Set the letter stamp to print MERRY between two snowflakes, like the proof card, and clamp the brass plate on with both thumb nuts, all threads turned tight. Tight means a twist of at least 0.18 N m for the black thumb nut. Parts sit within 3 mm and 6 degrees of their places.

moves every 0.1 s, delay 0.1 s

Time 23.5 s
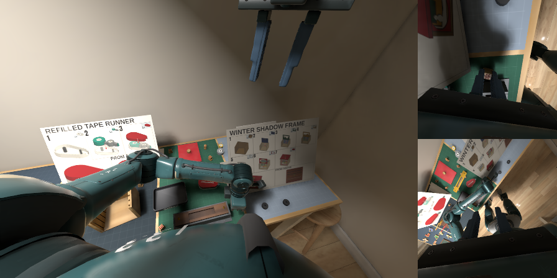C543 R525522306500600500588500453035e586484264 L527649309500600500493500400015e453586311 E515543

L495459497502496500500e495485511
L487455492504491501500
L473461486506488501500
L461472482507487501500
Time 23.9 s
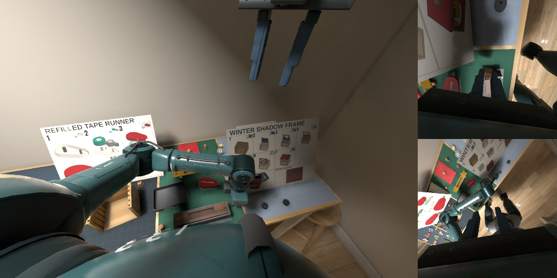C543 R525522306500600500588500453035e586484264 L524633307500600503499503400015e450581315 E515543

L457488482506487501500
L461501484505488501500
L473511489504491501500
L487515495503494501500
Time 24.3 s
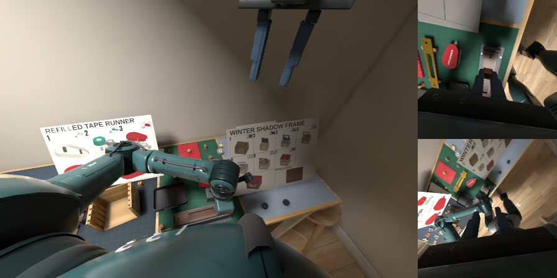C543 R525522306500600500588500453035e586484264 L510626301498599512515512402015e438581314 E515543

L496511498502497501500
L499504500
L500500500500500500500
hold
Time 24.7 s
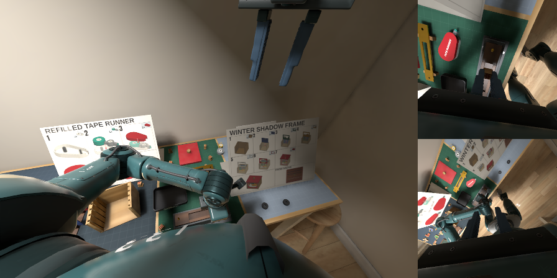C543 R525522306500600500588500453035e586484264 L505631299496599516522516404015e435583313 E515543

L500500500
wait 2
L499506501500500501500
L498512503500501501500
L498514502500501501500
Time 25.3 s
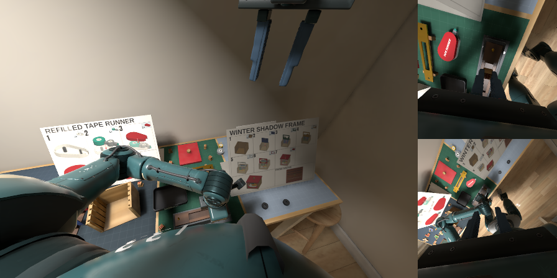C543 R525522306500600500588500453035e586484264 L504632299495599515522516404015e435583312 E515543

L499511501
L500508500
L501505500
L501503500
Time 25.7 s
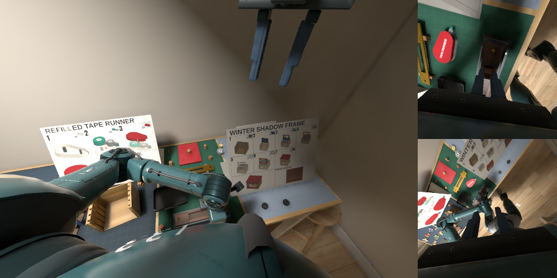C543 R525522306500600500588500453035e586484264 L504637300495599515521516404015e435585311 E515543

L500502500
L500502498
hold
L501501498499500500500
